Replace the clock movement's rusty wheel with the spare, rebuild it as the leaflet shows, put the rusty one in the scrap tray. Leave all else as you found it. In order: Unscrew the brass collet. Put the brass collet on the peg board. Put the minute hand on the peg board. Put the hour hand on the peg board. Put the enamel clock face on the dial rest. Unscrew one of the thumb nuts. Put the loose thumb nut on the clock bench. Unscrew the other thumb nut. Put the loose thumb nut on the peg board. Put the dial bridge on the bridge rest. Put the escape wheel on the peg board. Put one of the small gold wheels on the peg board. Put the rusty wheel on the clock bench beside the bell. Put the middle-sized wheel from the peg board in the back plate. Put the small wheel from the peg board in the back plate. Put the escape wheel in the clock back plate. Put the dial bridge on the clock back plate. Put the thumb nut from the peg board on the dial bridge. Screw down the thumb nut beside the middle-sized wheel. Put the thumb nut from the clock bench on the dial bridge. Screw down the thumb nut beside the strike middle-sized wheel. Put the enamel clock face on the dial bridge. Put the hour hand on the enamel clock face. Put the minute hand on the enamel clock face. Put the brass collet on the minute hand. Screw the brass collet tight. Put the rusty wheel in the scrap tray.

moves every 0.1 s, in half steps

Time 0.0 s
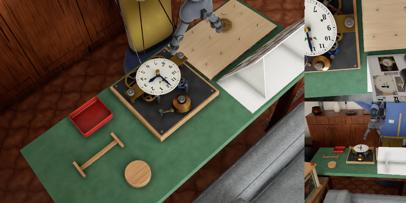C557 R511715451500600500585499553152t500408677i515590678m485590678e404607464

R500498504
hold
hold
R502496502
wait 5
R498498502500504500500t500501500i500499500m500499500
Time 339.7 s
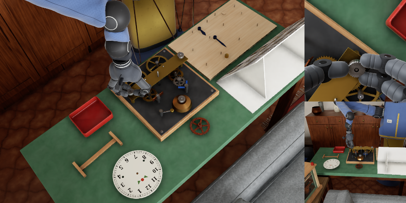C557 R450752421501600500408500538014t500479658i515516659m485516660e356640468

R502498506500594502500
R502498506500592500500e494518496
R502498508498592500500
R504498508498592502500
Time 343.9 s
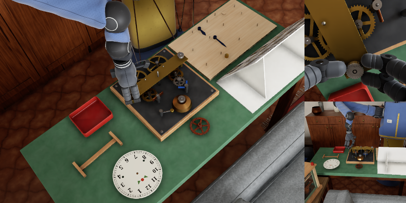C557 R450752422500600501528500404023t500474658i515519660m485521660e355645466

R498498502498410500500t500499500m500504500
R500496504500408500500t500501500m500501500e502492502
R502496504500408500500t500502500
R502496502500408500500i500501500e502492502
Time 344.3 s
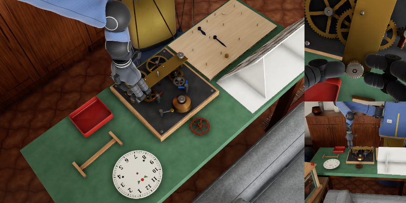C557 R450752422500600500584500445028t500474658i515523660m485524660e355643467

R500496502500408500500
R500496502500408500500e504492502
R500498502500408500500
R502496502500410500500e506490500
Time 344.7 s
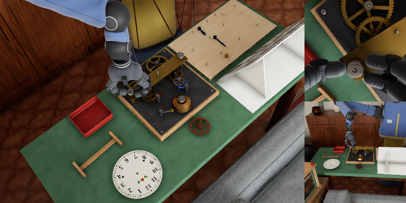C557 R450752422500600500600500505027t500474659i515524660m485524660e356641468

R502496502500410500500
R502496504500408500500e504490502
R500498504500408500500
R502496502498410500500
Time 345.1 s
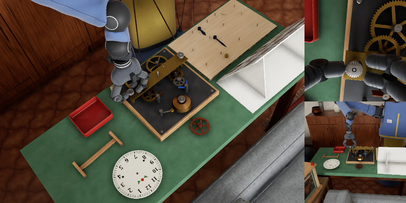C557 R450752422500600501573500568027t500474659i515524660m485524660e357638468

R502496502498412500500
R500496502500412500500
R500496502500410500500
R502498502500408500500
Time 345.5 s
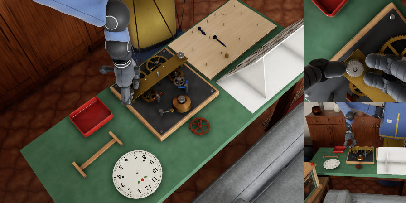C557 R450752422500600500504500600027t500474659i515524660m485524660e357637469

R502498502500406500500e506490502
R500496502500406500500
R502496504500406500500e504488502
R502496504500408500500
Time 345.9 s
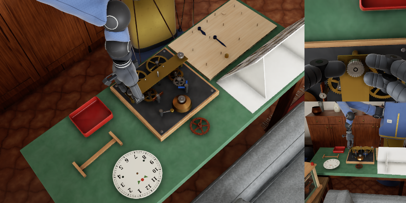C557 R450752422500600500444500583027t500474659i515524660m485524660e358634470

R500496502500408500500e506486504
R500498502500408500500
R500496502500408500500
R502496502500406500500e504488504
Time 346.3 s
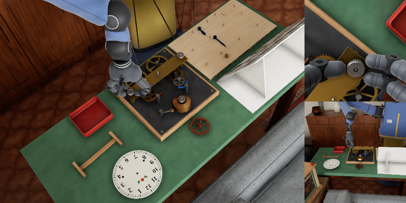C557 R450752422500600500401500517027t500474659i515524660m485524660e360631470

R502496502500406500500
R502496504500406500500e506486504
R500496502500404498500
R500498502500404498500e506486504
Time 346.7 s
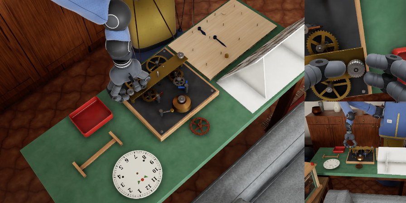C557 R450752422500600500416500446027t500474659i515524660m485524660e361627472

R500498502500404500500
R500496504500422500500
R502496504500462500500
hold
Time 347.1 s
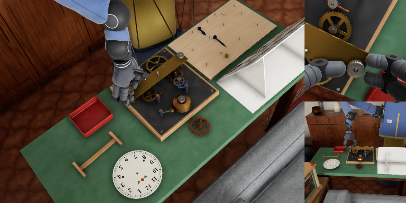C557 R450752422500600500454501411027t500474659i515524660m485524660e363624473

hold
Rt500503500i500497500m500496500
R502496502500504500500t500505500i500495500m500495500e490518494
R502496502500506500500m500495500
